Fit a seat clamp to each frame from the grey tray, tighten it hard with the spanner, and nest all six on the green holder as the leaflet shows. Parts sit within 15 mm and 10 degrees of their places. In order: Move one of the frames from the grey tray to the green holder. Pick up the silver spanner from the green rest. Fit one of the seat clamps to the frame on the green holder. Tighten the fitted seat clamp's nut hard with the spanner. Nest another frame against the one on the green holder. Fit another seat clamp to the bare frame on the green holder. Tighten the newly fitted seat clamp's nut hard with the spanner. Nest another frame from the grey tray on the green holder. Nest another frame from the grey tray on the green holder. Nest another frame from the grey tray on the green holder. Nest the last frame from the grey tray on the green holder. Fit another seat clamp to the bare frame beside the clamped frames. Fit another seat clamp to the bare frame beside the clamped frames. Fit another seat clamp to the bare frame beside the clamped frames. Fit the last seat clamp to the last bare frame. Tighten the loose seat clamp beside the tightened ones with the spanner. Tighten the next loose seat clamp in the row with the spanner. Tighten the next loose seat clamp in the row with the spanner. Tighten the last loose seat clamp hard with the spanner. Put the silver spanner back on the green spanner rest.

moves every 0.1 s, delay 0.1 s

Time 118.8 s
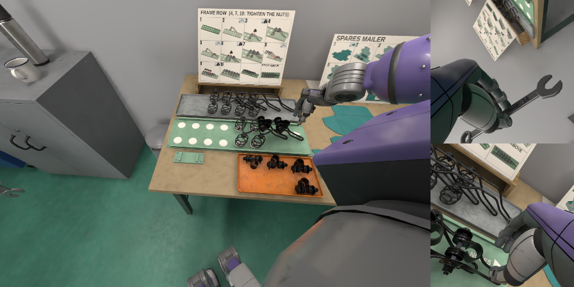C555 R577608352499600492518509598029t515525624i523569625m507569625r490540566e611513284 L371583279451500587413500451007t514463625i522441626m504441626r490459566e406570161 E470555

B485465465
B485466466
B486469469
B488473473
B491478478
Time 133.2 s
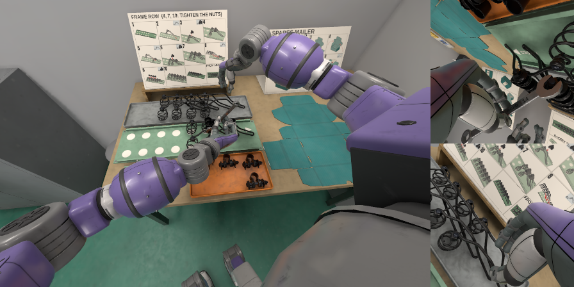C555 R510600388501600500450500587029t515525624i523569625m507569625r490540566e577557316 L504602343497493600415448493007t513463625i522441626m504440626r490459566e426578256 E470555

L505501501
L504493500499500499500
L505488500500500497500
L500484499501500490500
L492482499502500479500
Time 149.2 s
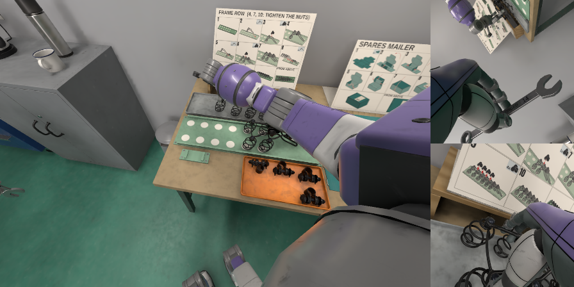C555 R511622402506599509557489581083t515497624i524600625m506590625r490542556e542569319 L371583279450500587413500450007t514463625i522441626m504440626r490459566e404567160 E470555

R475483504t503546495m500487499
R474483505
R477482505
R479479504
R484472503
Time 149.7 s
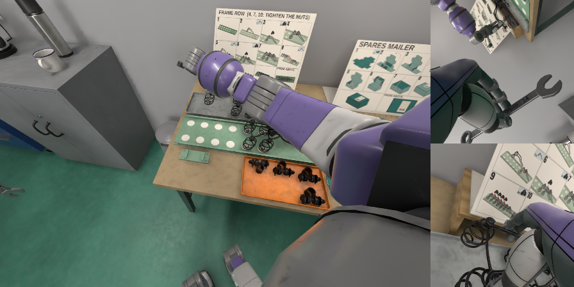C555 R497612405507599510557488582083t515497624i524600625m506591625r490543555e528562321 L371583279450500587413500450007t514463625i522441626m504440626r490459566e404567160 E470555

R489462502
R496458496
R501460486e520494506
R505471471e531505503
R508486456500499500500e537516499
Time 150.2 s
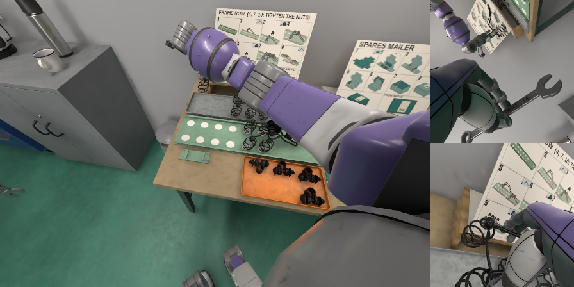C555 R492594403507599511557487581083t515497624i524600625m506591625r490543555e528556324 L371583279450500587413500450007t514463625i522441626m504440626r490459566e404567160 E470555

R510497446t502545496
R511500442499499499500
R508499447499499499500e531505497
R506499454e533475509
R507500458e531456514
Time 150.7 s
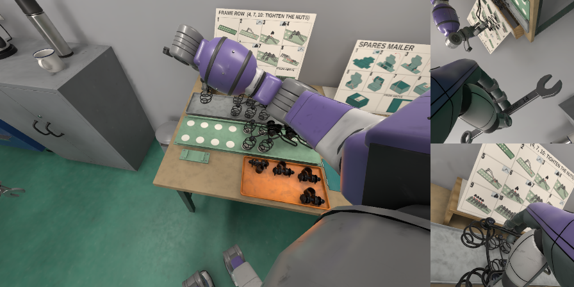C555 R496590378507599512555486582083t515497624i524600625m506591625r490543555e546564322 L371583279450500587413500450007t514463625i522441626m504440626r490459566e404567160 E470555

R510505459e525459510
R509509459498500500500e518469506
R507513469e510480503
R504514484e504488502
R502510496e501494501
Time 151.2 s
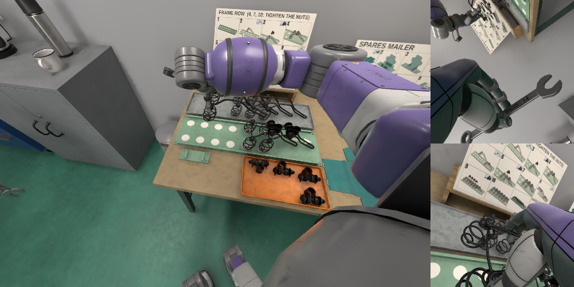C555 R500594358507599512554486583083t514497624i524600625m506591625r490543555e558547326 L371583279450500587413500450007t514463625i522441626m504440626r490459566e404567160 E470555

R501506499e500498501
hold
Rt504545496i498471502
hold
hold
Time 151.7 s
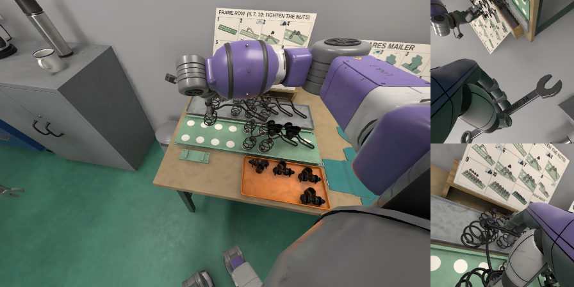C555 R500596356507599511555487583083t515497624i524600625m506591625r490543555e558546326 L371582279450500587413500450007t514463625i522441626m504440626r490459566e404567160 E470555

R501504499499501501500
R501509497498502503500
R501519497498501502500
R502526499
R507530498
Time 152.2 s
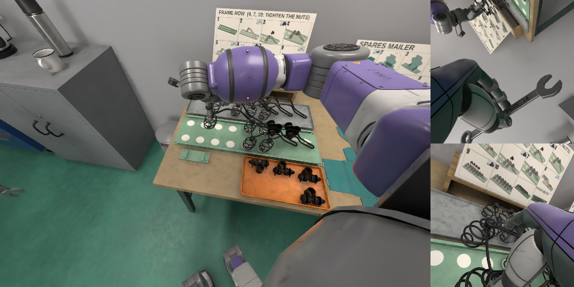C555 R501602356505600508556491582083t515497624i523600625m506591625r490543555e559548326 L371583279450500587413500450007t514463625i522441626m504440626r490459566e404567160 E470555

R512527497
R520524496
R525520496e521501493
R527517495
R528516495
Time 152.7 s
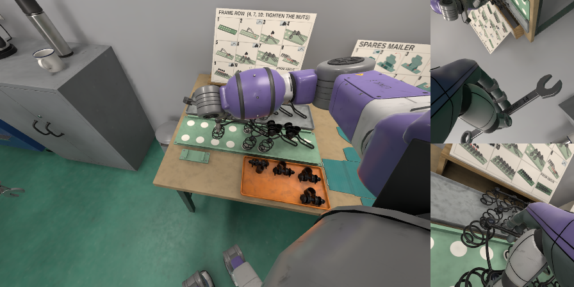C555 R510616354504600508556491582083t515497624i523600625m506591625r490543555e565553323 L371583279450500587413500450007t514463625i522441626m504440626r490459566e404567160 E470555

R528517494
R526515495
R520512496
R512508498
R505504499
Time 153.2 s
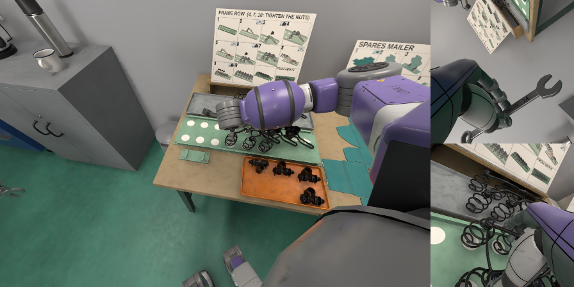C555 R522624352504600508556491582083t515497624i523600625m506591625r490543555e576553318 L371583279450500587413500450007t514463625i522441626m504440626r490459566e404567160 E470555

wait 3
R500500500500500500500t501523501i499485502m500494500
Rt501500500i500500501m500499500
Rt500499500i500501500m500501500
Rt500499500i500501500m500501500
Rt500500501i500501500m500502500
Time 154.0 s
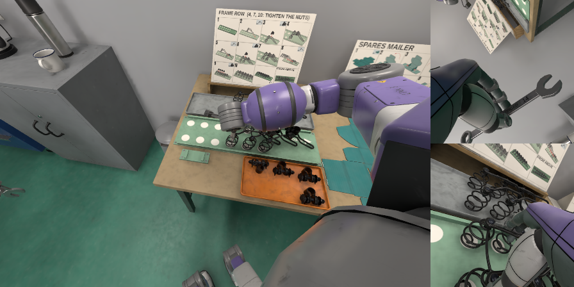C555 R523625352504600508556491582087t516494624i524602625m506592626r490543555e577553317 L371583279450500587413500450007t514463625i522441626m504440626r490459566e404567160 E470555

Rt500499501i500502500m500503500
Rt500494499i500505499m500513500r500498504
Rt500494498i500503499m500515499r500499505
Rt500495498m500511499r500499506
Rt500498499i500499500m500502499r500499506
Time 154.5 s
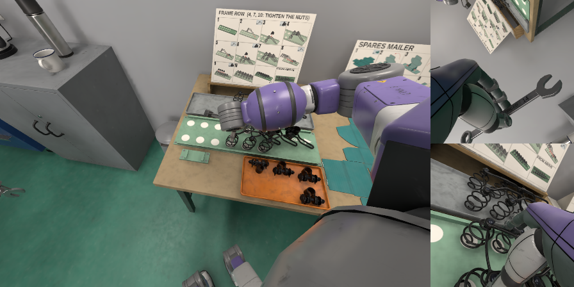C555 R523625352504600508556491582096t515488623i524607624m506604626r490542559e577553318 L371583279450500587413500450007t514463625i522441626m504440626r490459566e404567160 E470555

Rt500501500m500498500r500499505
Rt500502501i500499501r500499504
hold
hold
hold
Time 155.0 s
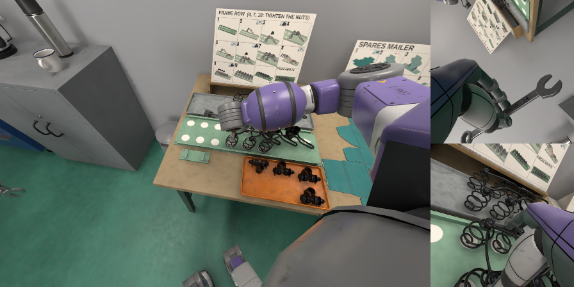C555 R523625352504600508556491582096t515488623i524606624m506605625r490540566e577553318 L371583279450500587413500450007t514463625i522441626m504440626r490459566e404567160 E470555

hold
R500497500
R500492499
R500482499
R499472498
R500465503e505484502
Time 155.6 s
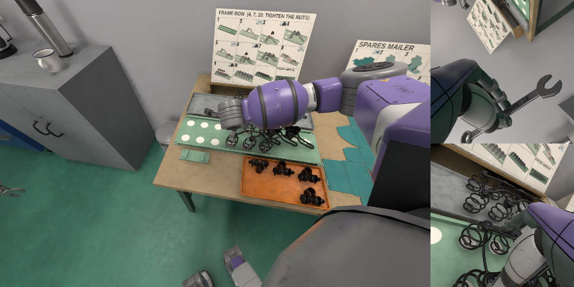C555 R523622351504600508556491582096t515488623i524605624m506605625r490540566e578552317 L371583279450500587413500450007t514463625i522441626m504440626r490459566e404567160 E470555

R502464513e505482502
R504472527e504485502
R507486540500500499500e500491502
R509495548e497495503
R509497551501499499500e494496504
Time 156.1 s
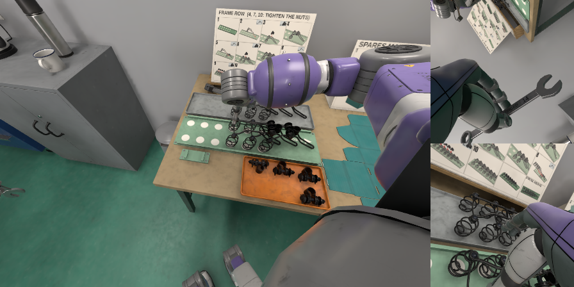C555 R524607359505600508556491582096t515488623i524605624m506605625r490540566e580545318 L371583279450500587413500450007t514463625i522441626m504440626r490459566e404567160 E470555

R509501551
R509502551502499499500
R509507548
R507511541
R505514530
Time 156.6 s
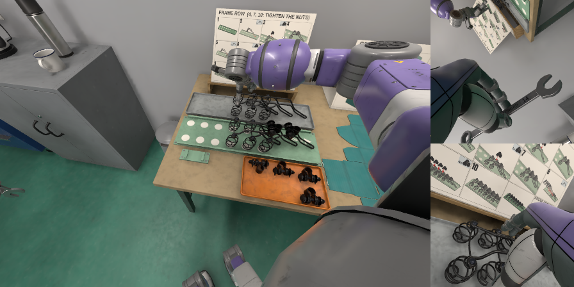C555 R529607387506599509555489583096t515488623i524605624m506605625r490540566e574545321 L371583279450500587413500450007t514463625i522441626m504440626r490459566e404567160 E470555

R503515515
R501511505
R500506501501500499500
hold
hold
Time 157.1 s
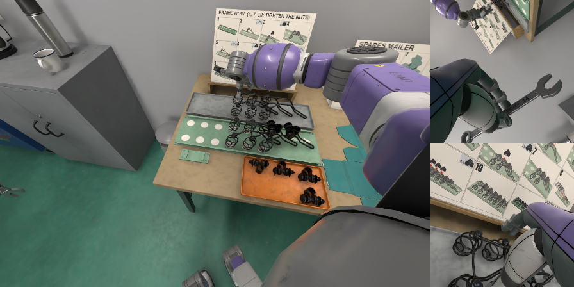C555 R531613396507599510555488583096t515488623i524605624m506605625r490540566e569548322 L371583279450500587413500450007t514463625i522441626m504440626r490459566e404567160 E470555

R500500500
R500503501
R500508502501500501500
R500516503501501501500
R501524505e491507501
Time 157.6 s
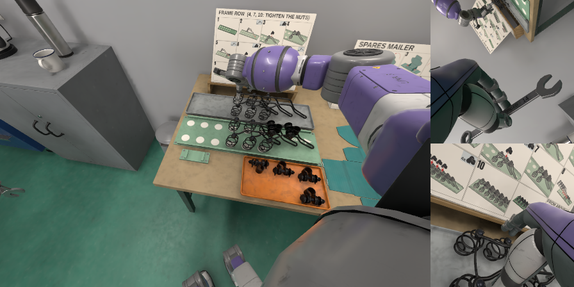C555 R531615396507599510555488583096t515488623i524605624m506605625r490540566e569548322 L371583279450500587413500450007t514463625i522441626m504440626r490459566e404567160 E470555

R501525505
R501520503
R501512501
hold
hold
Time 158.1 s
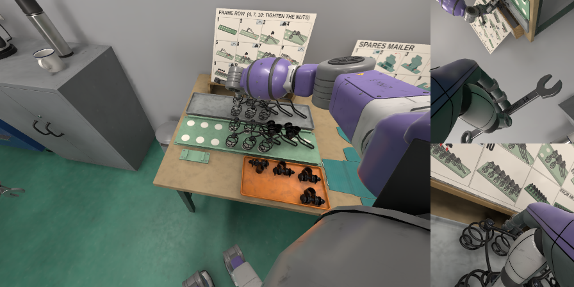C555 R531625398507599510555488582096t515488623i524605624m506605625r490540566e565552323 L371583279450500587413500450007t514463625i522441626m504440626r490459566e404567160 E470555

Rt500501500
hold
Rt499500500i500492501m500494500
Rt500499500i500487501m500488500
Rt500510502i500494501m500497500
Rt501533504i499491503m500491501r500500498
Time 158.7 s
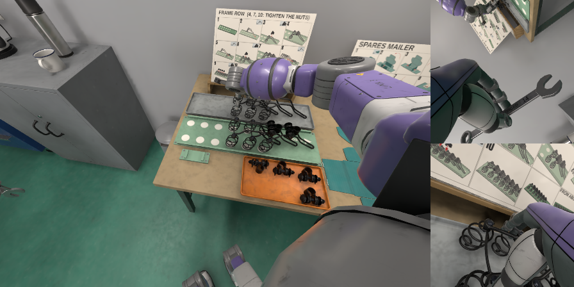C555 R531625398507599511556488582096t515487623i524597625m506597625r490540566e565552323 L371583279450500587413500450007t514463625i522441626m504440626r490459566e404567160 E470555

Rt502554499i499482503m500483500r500500497
Rt503559493i498469502m499476498
Ri498465502r500500497
Rt503556490i498463500m500478497r500500497
hold
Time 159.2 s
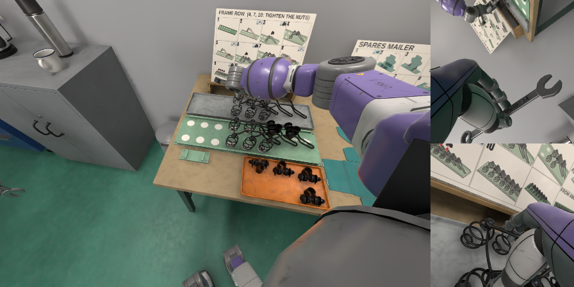C555 R531625398506599510556488582085t515497625i524601625m506593626r490540563e565552323 L371583279450500587413500450007t514463625i522441626m504440626r490459566e404567160 E470555

Rr500500497
hold
Ri498467500m500483498r500501497
Rt504556492i498468501m500485499
R497498501t503553493i498469501m500486499r500501498
R492495502t503552494i498470501r500501499
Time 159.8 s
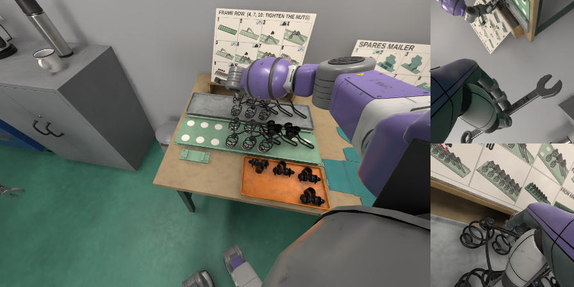C555 R531625398506599510556488582083t515496624i524599625m506590626r490541557e565552323 L371583279450500587413500450007t514463625i522441626m504440626r490459566e404567160 E470555

R485489503r500501499
R479484504t504551494r500501499
R477482504500500499500r500501499
R475482505
R475482505
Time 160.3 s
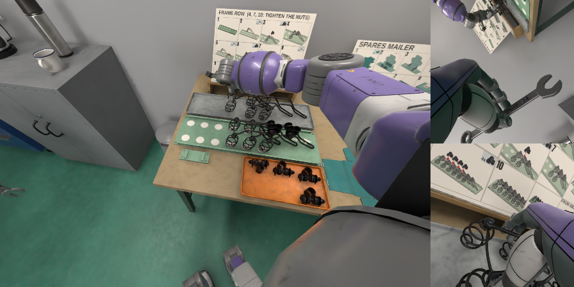C555 R522619400507599510556488582083t514497624i524599625m506590626r490543556e560551324 L371583279450500587413500450007t514463625i522441626m504440626r490459566e404567160 E470555

R475483505
R477482504
R478479503
R483473502t505550495m499486499
R490463502e496482504
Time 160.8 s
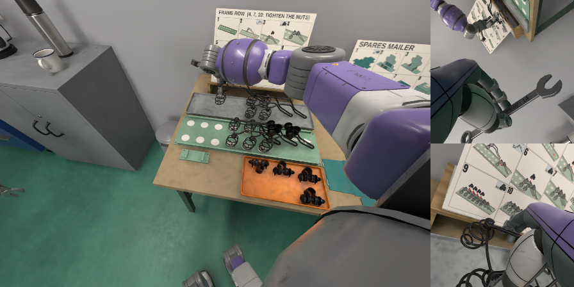C555 R510609402507599510556488582083t514497624i524599625m506590626r490543556e549549327 L371583279450500587413500450007t514463625i522441626m504440626r490459566e404567160 E470555

R493458497e503479504
R492460488e506481503
R486471475e506488501
R478484462e503495500
R473496454e499501500
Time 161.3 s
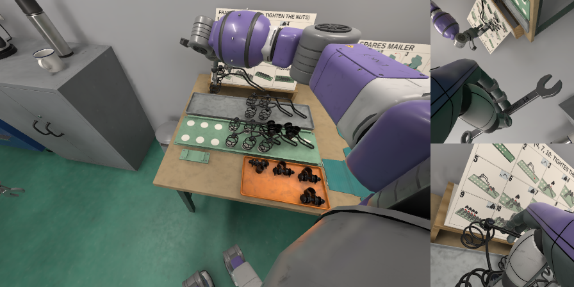C555 R505592397507599511555487582083t514496624i524599625m506590626r490543556e550541328 L371583279450500587413500450007t514463625i522441626m504440626r490459566e404567160 E470555

R471500450e494504500
R471499450e489504500
R471499451499499500500e485505500
R472503453e483506500
R476507459e482502500
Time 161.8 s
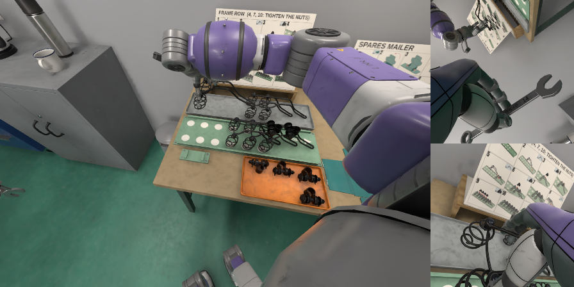C555 R491591372506599511555487583083t515496624i523599625m506590626r490543556e547542328 L371583279450500587413500450007t514463625i522441626m504440626r490459566e404567160 E470555

R482512468e483497501
R492513484500500499500e490494501
R498512495e496495501
Rt505549495m500487499
R500501500
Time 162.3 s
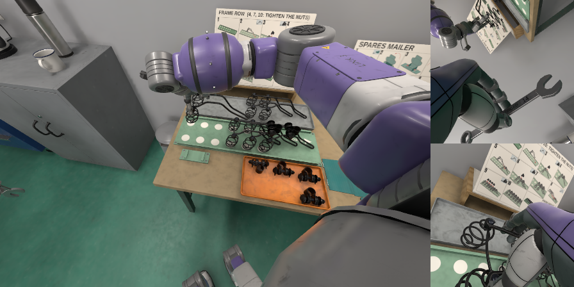C555 R483597360507599511554487583083t515496624i523599625m506590626r490543556e541541329 L371583279450500587413500450007t514463625i522441626m504440626r490459566e404567160 E470555

hold
hold
hold
R500504498499500501500t503548495
R501510497498500502500
R501520498
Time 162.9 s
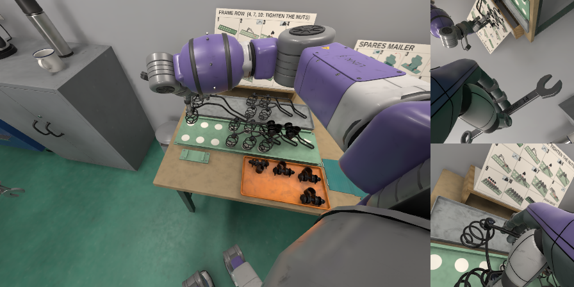C555 R484598359506599509555489583083t516496624i523599625m506590626r490543556e541541329 L371583279450500587413500450007t514463625i522441626m504440626r490459566e404567160 E470555

R502527499
R507529498
R513527497e509510498
R520523496t502547495m500488499e516507498
R525519496e521506497
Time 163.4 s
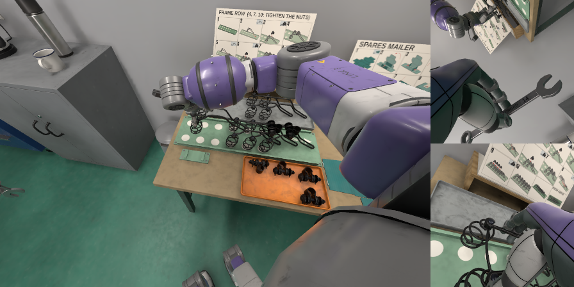C555 R487612358505600508555490583083t516496624i523599625m506590626r490543556e543548327 L371583279450500587413500450007t514463625i522441626m504440626r490459566e404567160 E470555

R527517495e524505497
R528516494e524504496
R527516494e523504496
R525515495
R520514496
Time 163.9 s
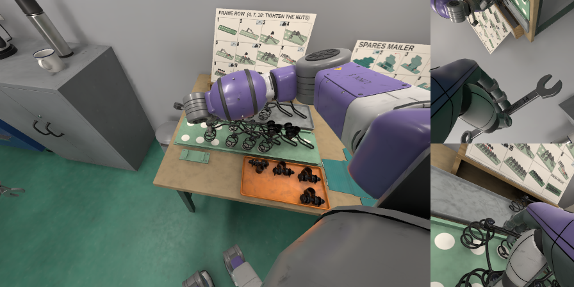C555 R501621356505599509555490583083t514496624i524599625m506590626r490543556e555551326 L371583279450500587413500450007t514463625i522441626m504440626r490459566e404567160 E470555

R513508498
R506504499
hold
hold
hold
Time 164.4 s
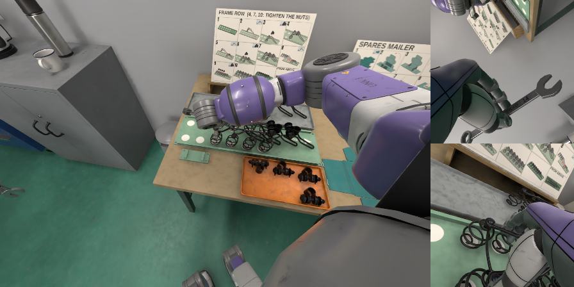C555 R506625355505600509555490583083t514496624i524599625m506590626r490543556e560552324 L371583279450500587413500450007t514463625i522441626m504440626r490459566e404567160 E470555

Rt502524501i499485502m500494500
Rt500499500i500499500m500499500
Ri500501500m500501500
R500500500t500499500i500502500m500501500
Rt500500501m500502500
Rt500499500i500502500m500503500
Rt501495499i500504499m500513499r500499504
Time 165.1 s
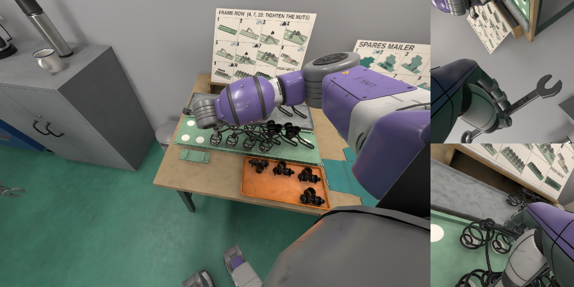C555 R506625355505599509555490583091t514491624i524602625m506593626r490543556e560552324 L371583279450500587413500450007t514463625i522441626m504440626r490459566e404567160 E470555

Rm500515499r500499505
Rt501496499m500510500r500499505
Rt501500500m500502500r500499505
Rr500499505
Rt500501501i500500501r500499504
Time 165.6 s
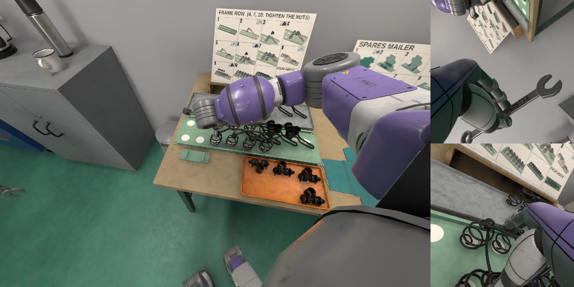C555 R506625355505599509555490583096t515488623i524605624m506606625r490541562e560552324 L371583279450500587413500450007t514463625i522441626m504440626r490459566e404567160 E470555

hold
hold
Rr500500501
Rt500502501
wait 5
Rt500503501i500502499
R500496500
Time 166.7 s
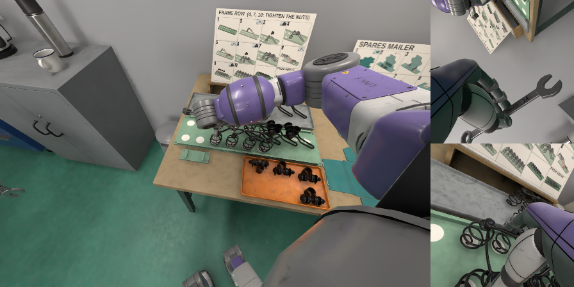C555 R506625355505599509555490583096t515488623i524604625m506605625r490541566e560552324 L371583279450500587413500450007t514463625i522441626m504440626r490459566e404567160 E470555

R500490500
R499479499
R498465497t500499500i500503499
R505461504e511479502
R519468517e521478498
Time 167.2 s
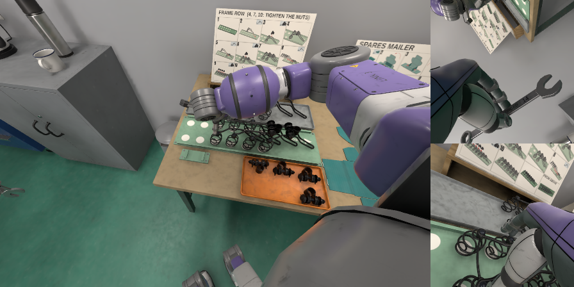C555 R506616354505599509555490583096t515490624i523602625m506605625r490541566e561549325 L371583279450500587413500450007t514463625i522441626m504440626r490459566e404567160 E470555

R532480529e529483494
R539490536e531488491
R543497539e529492489
R542498540501500500500e525493489
R544501540e521495490
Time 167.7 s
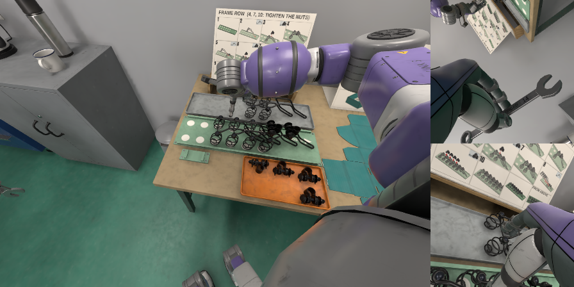C555 R524606371505600508555490583096t515489623i523604625m506605625r490541566e575541322 L371583279450500587413500450007t514463625i522441626m504440626r490459566e404567160 E470555

R543504539501500499500e516497492
R542506538
R536510534
R528514526501500500500
R516515515
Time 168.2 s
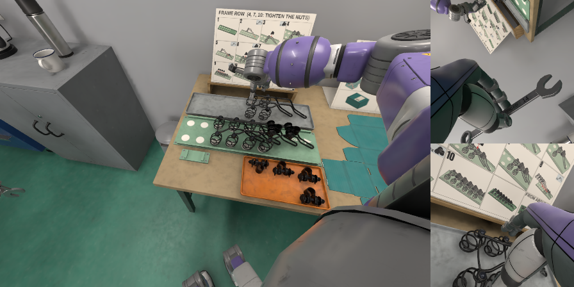C555 R545609390506599509555489583096t515489623i523604625m506605625r490541566e582540318 L371583279450500587413500450007t514463625i522441626m504440626r490459566e404567160 E470555

R506512506
hold
R500501500
hold
hold
R500506501
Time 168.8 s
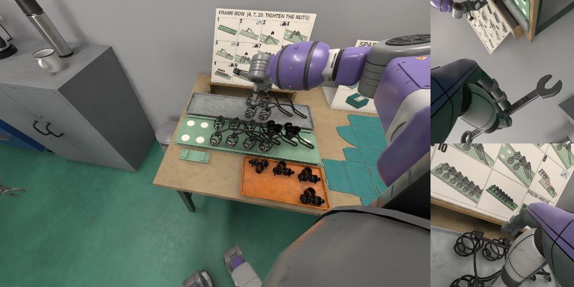C555 R547613393506599510555489583096t515489623i523604625m506605625r490541566e582541318 L371583279450500587413500450007t514463625i522441626m504440626r490459566e404567160 E470555

R500512502501501500500
R501520503
R502525504
R502522503
R501516502e492504504
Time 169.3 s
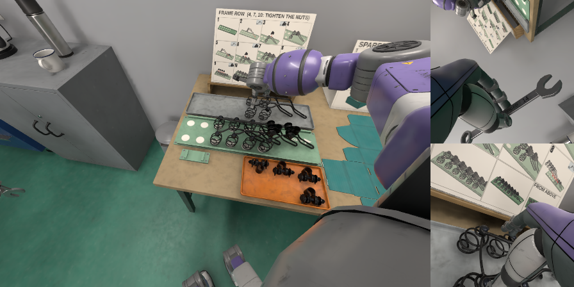C555 R548619394506599510555488582096t515489623i523604625m506605625r490541566e579545319 L371583279450500587413500450007t514463625i522441626m504440626r490459566e404567160 E470555

R501508501e495500503
Re498500501
R500501500500500499500
hold
hold
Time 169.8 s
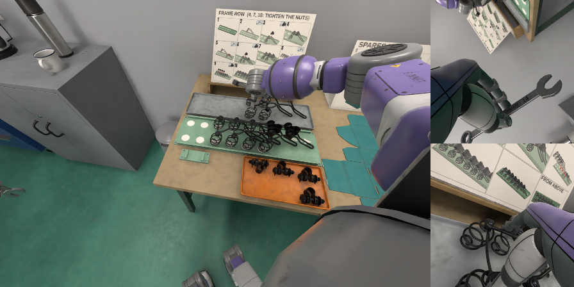C555 R548625395507599510555488582096t515488623i523604625m506605625r490541566e577546320 L371583279450500587413500450007t514463625i522441626m504440626r490459566e404567160 E470555

R501500500t500502501i501500500m500497500
Rm500492500
Rm500488500
Rt500508502i499497501m500498500
Rr500500498
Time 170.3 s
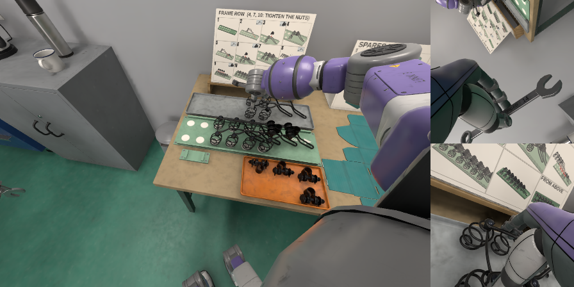C555 R548625394507599510555487582095t515489623i524603625m506596625r490541566e577546319 L371583279450500587413500450007t514463625i522441626m504440626r490459566e404567160 E470555

Rt500510502i499494501m500501500
Ri500493501r500500498
hold
Rr500500499
Rt500509502m500498500
Rt500511502i500493501m500496500r500500499
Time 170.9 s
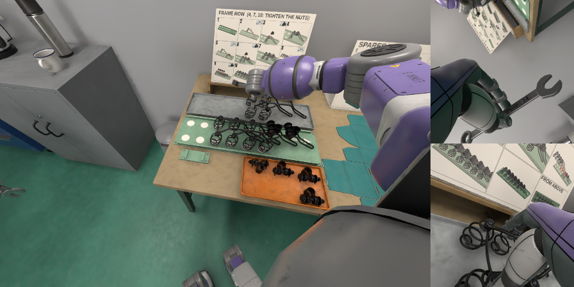C555 R548625394507599510555488582090t515494624i524601625m506597625r490541564e577546319 L371583279450500587413500450007t514463625i522441626m504440626r490459566e404567160 E470555

R499499501t500513502i500492501r500500499
R496496502
R491492503t500515502i500491502m500497500r500500499
R483486504t500515502i499489502m500496500
R478483504t499516502m500495500
R476482504t500517502i499488502m500494500r500500499
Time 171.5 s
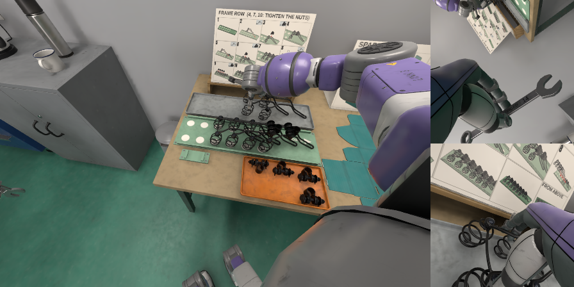C555 R543621396507599510555488582087t515495625i524601625m506595625r490541562e575545320 L371583279450500587413500450007t514463625i522441626m504440626r490459566e404567160 E470555

R477483504t500518502i499487502
R476484505t500520502m500494500
R475483505
R477482504t501522502i499486502m500493500r500501499
R480478503t501523502i499485502m500492500
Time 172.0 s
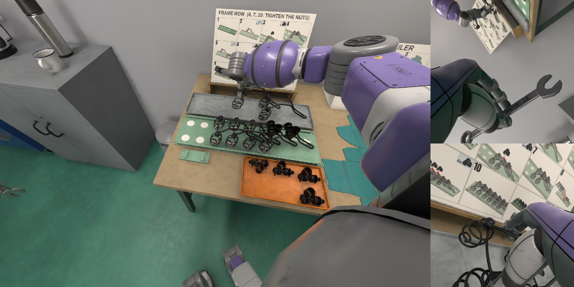C555 R532614398507599510555488582087t514495625i524600625m506594625r490541561e568544324 L371583279450500587413500450007t514463625i522441626m504440626r490459566e404567160 E470555

R486470502t501525502e494487504
R490463500t501526502i499484503m500491500e499483503
R492457498t501527501i499483502e502482502
R488460493t501528501m500490499r500500499e499485502
R474473484t501530501i499481502e491490503
